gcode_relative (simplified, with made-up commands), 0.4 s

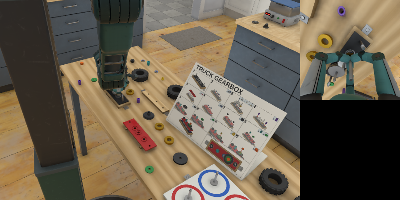R 179 432 43, 0 0 -100, -94 -35 0, 3, tips 0 -9 136, 9 5 136, -8 5 136. Base. Camera -57 -584 836, 29 72 -63, 94 -33 5

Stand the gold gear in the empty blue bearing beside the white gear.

G91 G1 X-0.1 Y-0.3 Z-5.3 A0.0 B0.0 C-3.0 S0.0
